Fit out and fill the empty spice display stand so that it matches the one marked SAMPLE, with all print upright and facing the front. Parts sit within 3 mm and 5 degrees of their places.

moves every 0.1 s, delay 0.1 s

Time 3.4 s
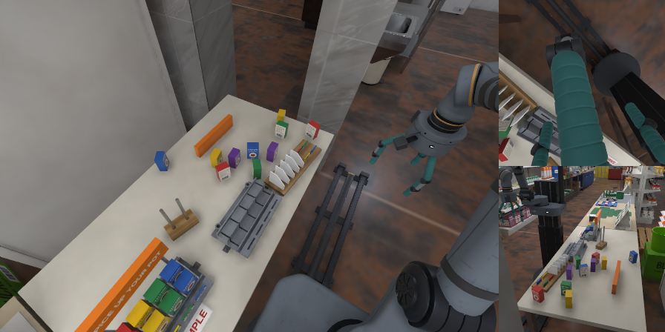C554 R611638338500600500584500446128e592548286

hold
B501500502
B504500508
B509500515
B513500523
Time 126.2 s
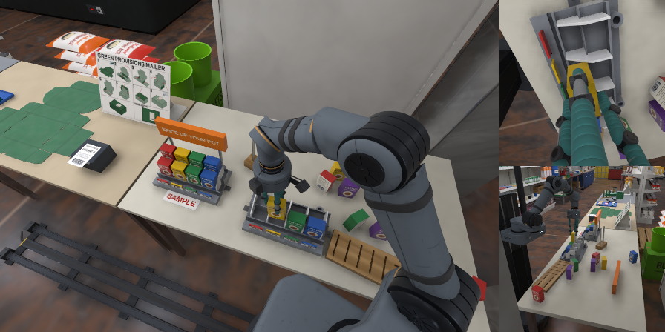C554 R523666329512599496484506599042e547561294

R507519498503500510500e518505492
R506524499502500508500e514510495
R504524500501500505500e505510503
R502519500e499508506
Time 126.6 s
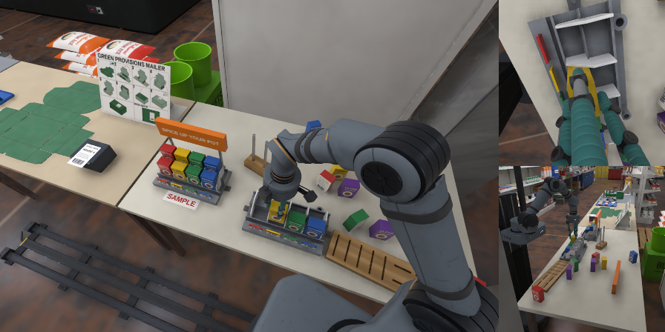C554 R525675329501600500484500599042e552564294

R500514500e498507503
R500508499
R500504499
R500502500
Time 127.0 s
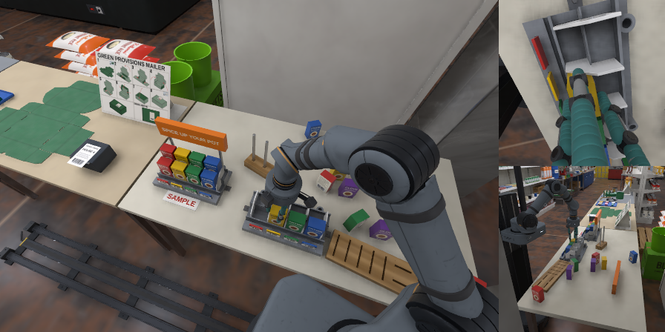C554 R526680328500600500484500599042e551566295

hold
R500501500
hold
R500501500500499500514
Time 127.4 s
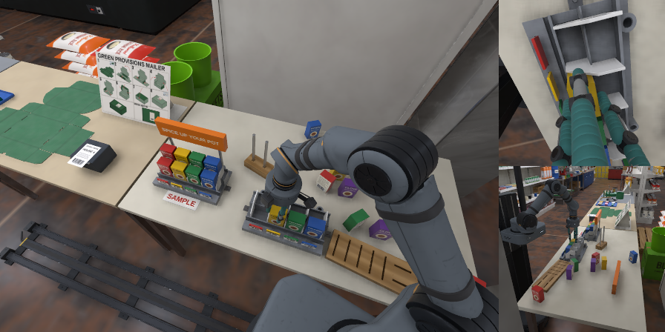C554 R526680328500600500484500599042e551566295

R500501500500499500512
R500501500500500500500
hold
hold
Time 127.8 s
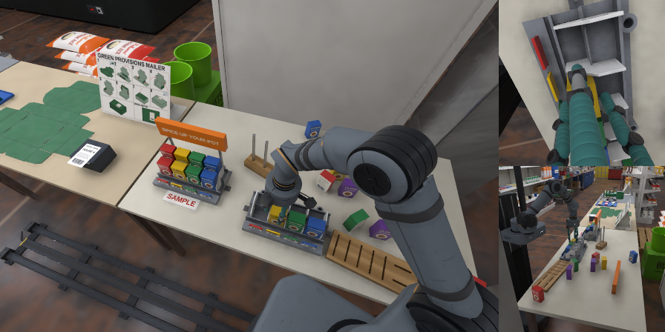C554 R526680328500600500484500599054e551566295

hold
R500491500
R501482500500500500508
R505477498500501500500
R511478495500502500500
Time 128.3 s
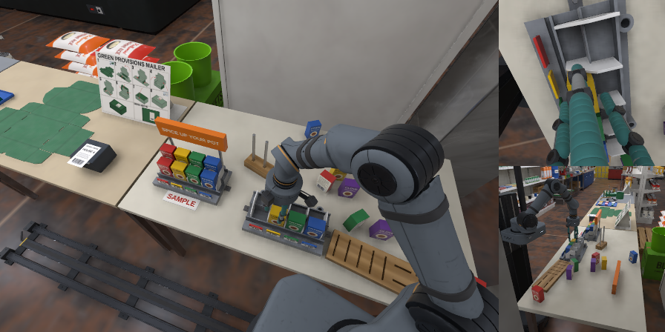C554 R526675328499600500484500599059e553562292

R521486491500504500500
R532495487500505500500
R542499483499507500500
R549500480499508500500
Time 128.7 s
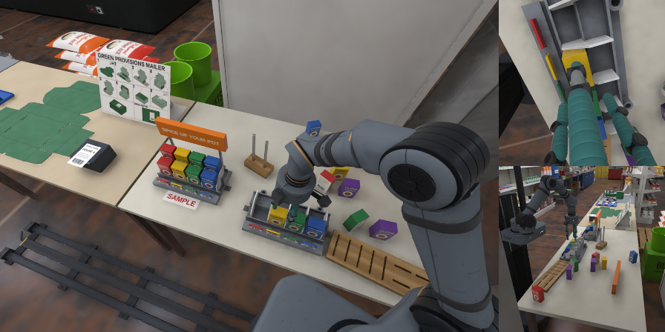C554 R537670324499600500490500599062e562557286

R552500479500509499500
R552500478500509499500
R552500478499509500500
R553500479499509500500
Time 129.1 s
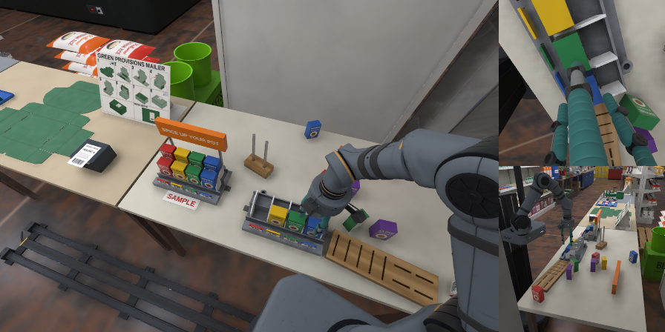C554 R559670314499600500503500600062e575553276

R553501479499509499500e527496478
R552502479499509499500
R552502478500509499500
R552503479500509499500
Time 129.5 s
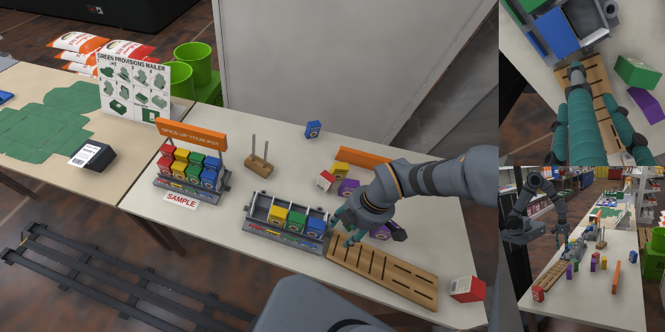C554 R581671304499600500517500599062e587551268

R552503479500508499500
R552503478499508499500
R552503478499509499500
R553503479500509499500
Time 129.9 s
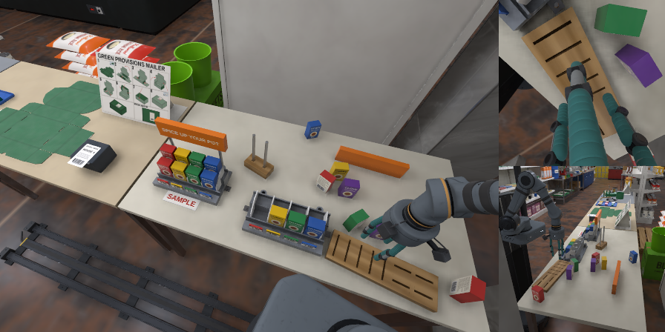C554 R603672294499600500529500596062e598551261

R553503479500509499500
R553503478500509499500
R552504479499509499500
R553504479499509499500e526509486
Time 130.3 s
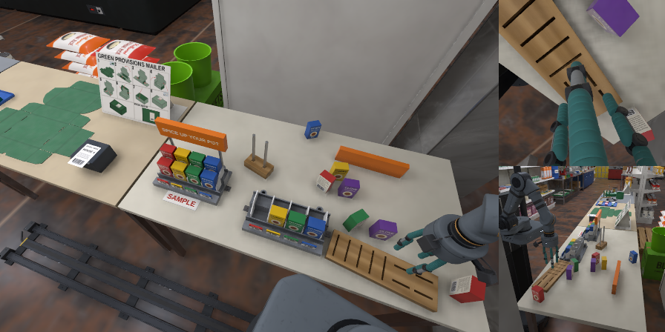C554 R625674285499600500541500591062e610553255

R553503479500509499500
R552503478500509499500
R550503479500508499500
R548503481499508499500
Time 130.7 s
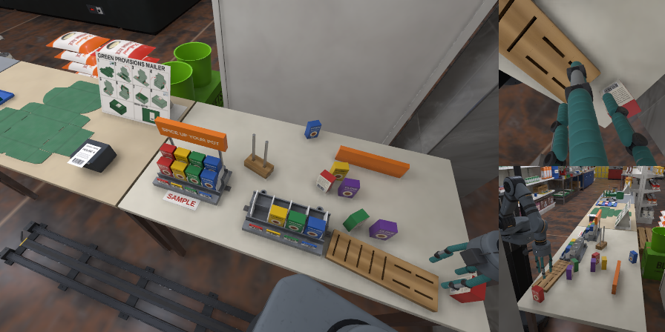C554 R647675275498600500553501585062e622557249

R540503484499507499500
R532504487500505498500
R522504491500504498500
R514503495
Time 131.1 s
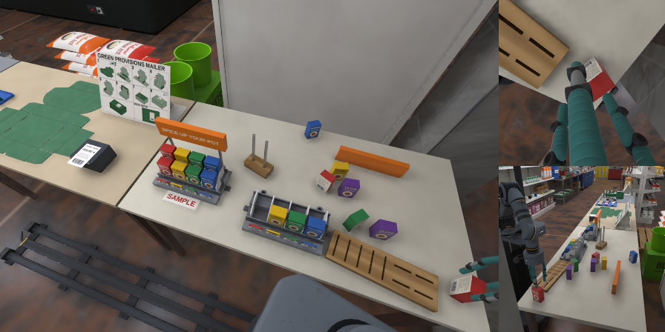C554 R663677268499600500560501580062e630561245

R507501498500501499500
R502500500
hold
hold
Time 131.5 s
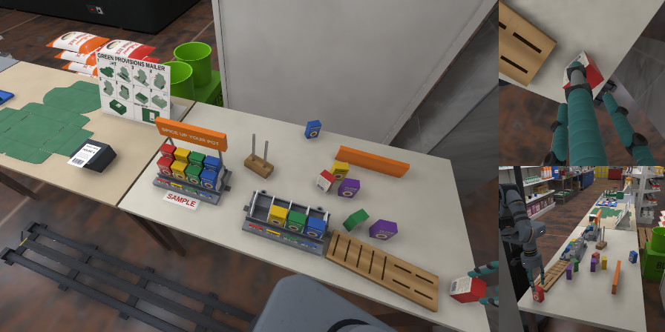C554 R666677267500600500562500579062e631562245

R499509501500499500500
R498518501
R498521500
R499518500500500500476
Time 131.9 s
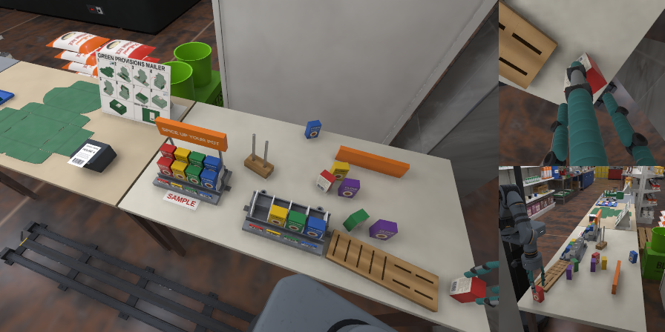C554 R665682267500600500561500579062e633565247

R500511500
R500504500
hold
hold
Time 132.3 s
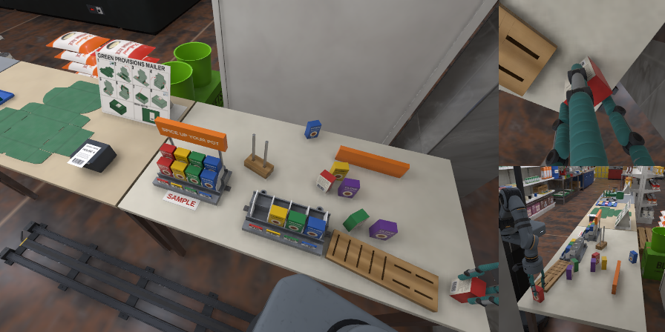C554 R665686267499600500561501579047e634567248

hold
hold
hold
hold
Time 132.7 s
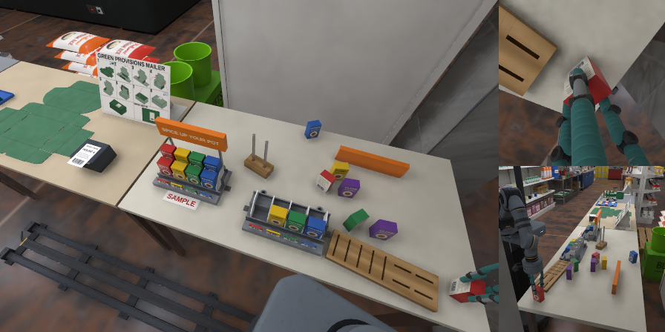C554 R665686267500600500561501579042e634567248

R499492501
R496484502
R486478506500503499500
R474477510500506499500
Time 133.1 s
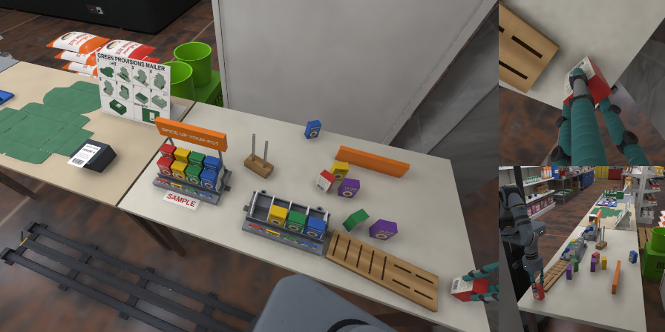C554 R662680268500600500563500578042e630562247

R462479515499509499500
R454483519499510500500e468483505
R451486521500511500500
R450487520500511500500
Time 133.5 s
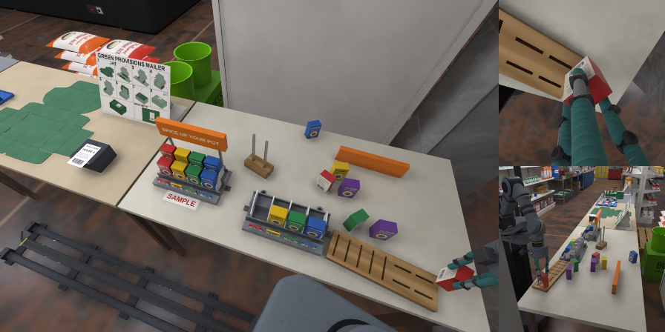C554 R645672276503600499573499568042e617554249

R450488521500512500500
R450488521500512500500
R450488521500511500500
R449488521500511500500
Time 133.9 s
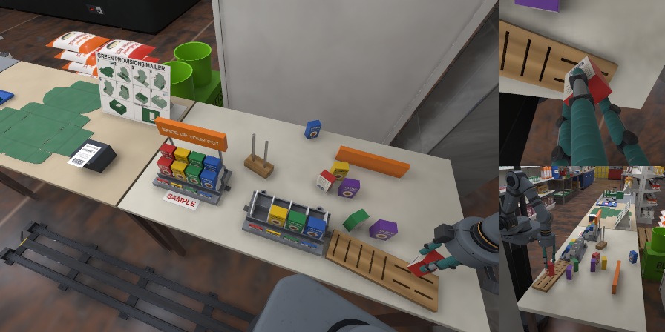C554 R624667285504600499584497555042e604549252

R449488521500512500500
R450488521500512500500
R450488521500511500500
R449488521500511500500
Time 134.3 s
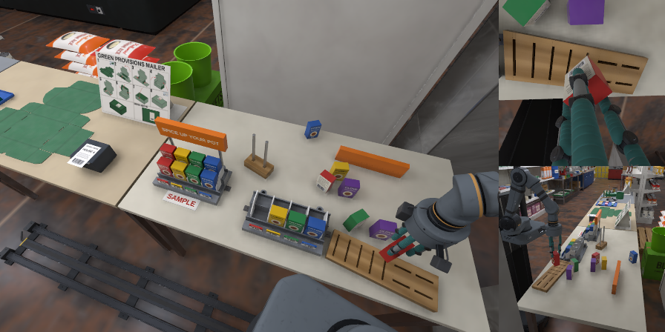C554 R602662294506600498592496539042e593546256

R449488521501511500500
R450488521501511500500
R450488520501512499500e480503513
R450488521500512499500e479506517
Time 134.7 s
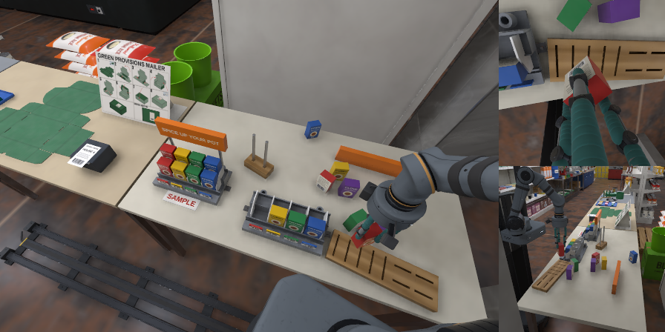C554 R581657303507600497597493523042e585546261

R449491520501511500500
R449494521501511500500
R449497521501512499500
R449499521501512499500
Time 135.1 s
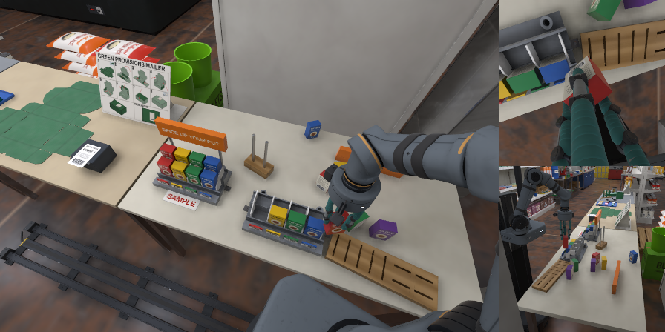C554 R559654312509600496599491505042e574549271

R449500521501511499500
R449500521502511499500
R449500521502512499500
R450500520502512499500
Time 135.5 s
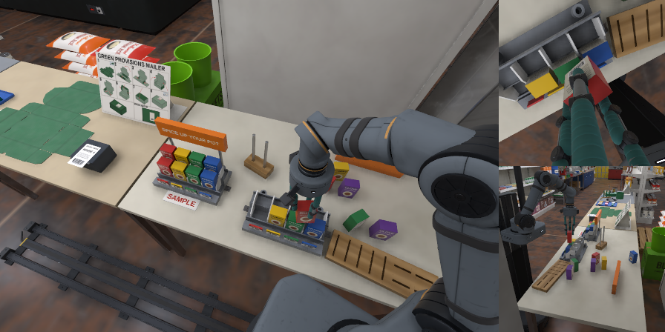C554 R538654322511599496599489488042e560554283

R454500519502510499500
R458501517502509499500
R461502515501509500500
R464503515501508500500
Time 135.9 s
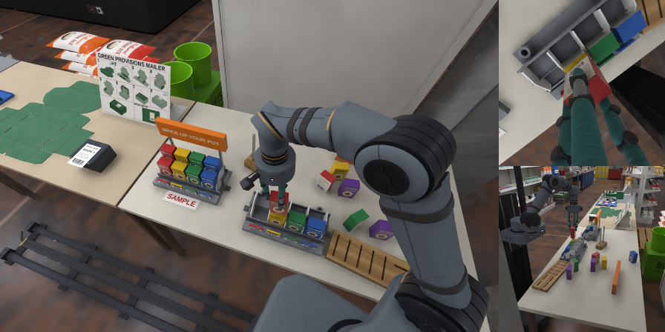C554 R519654330512599495595487473042e547560293

R470508513501506499500
R476514509501505499500
R486515505501503500500
R495512502
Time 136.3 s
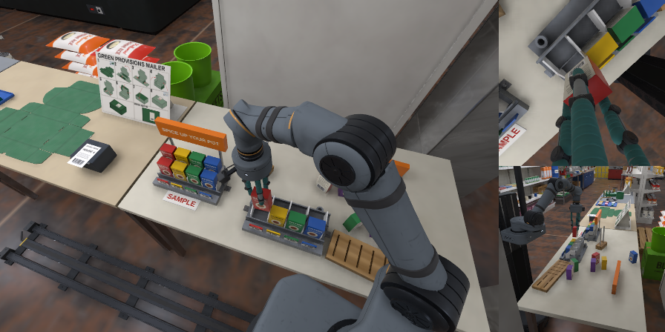C554 R509659334514599495593485465042e538566299

R500506500501500501500
hold
hold
hold
